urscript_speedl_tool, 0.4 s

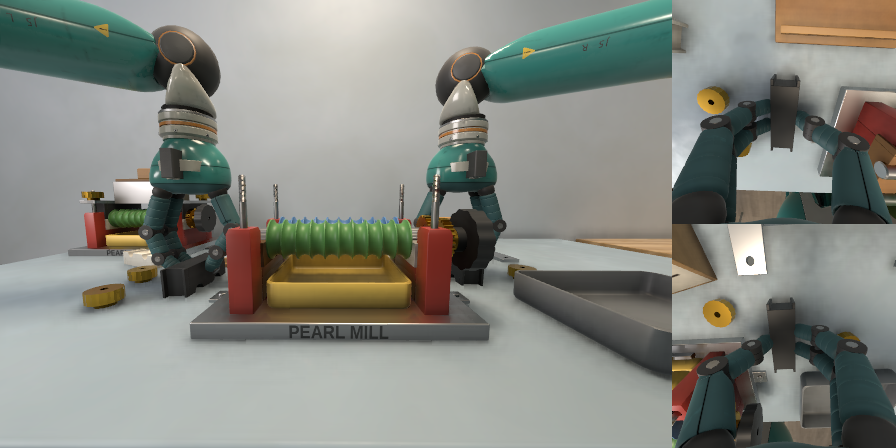R 173 73 317, 0 100 -1, 100 0 -1, 20, tips 0 -20 144, 12 17 145, -12 17 146. L -177 77 281, 0 100 0, 100 0 -1, 20, tips 0 18 143, 12 -19 146, -12 -19 145. Base. Head 1 6. Camera 106, 0 10 99, 100 0 0

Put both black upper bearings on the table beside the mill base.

speedl(in_tool([0.000, 0.000, 0.000, 0.00, 0.00, 0.00]), a=5) # right
rq_move(198) # right
set_thumb([0.000, -0.064, 0.024]) # right
set_index([0.000, 0.055, 0.018]) # right
set_middle([0.000, 0.055, 0.018]) # right
speedl(in_tool([0.000, 0.000, 0.000, 0.00, 0.00, 0.00]), a=5) # left
rq_move(198) # left
set_thumb([0.000, 0.063, 0.020]) # left
set_index([0.000, -0.059, 0.018]) # left
set_middle([0.000, -0.054, 0.016]) # left
set_base([0.000, 0.000, 0.000])
set_head([0.00, 0.00])
